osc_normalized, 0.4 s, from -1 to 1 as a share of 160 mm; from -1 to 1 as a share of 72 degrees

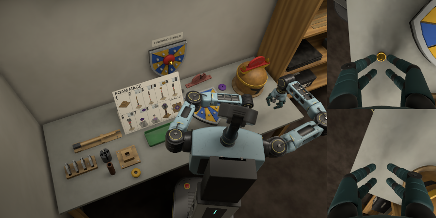R 482 -361 135, 0 0 -100, 56 83 0, 22, tips 19 -19 131, 19 19 131, -19 19 131, -19 -19 131. L 373 -148 65, -1 1 -100, 83 56 0, 20, tips 19 19 131, 19 -18 130, -19 -18 130, -19 18 130. Base. Camera -534 237 1515, 56 5 -83, 8 -100 0

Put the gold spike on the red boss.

[0.000, 0.000, 0.000, 0.000, 0.000, 0.000, 0.61, 0.000, 0.000, 0.000, 0.000, 0.000, 0.000, 0.000, 0.000, 0.000, 0.000, 0.000, 0.000, -0.002, 0.004, -0.012, 0.002, 0.001, -0.008, 0.61, 0.000, 0.010, 0.000, 0.000, -0.009, 0.006, 0.000, -0.010, 0.007, 0.000, 0.016, 0.006, 0.000, 0.000, 0.000]
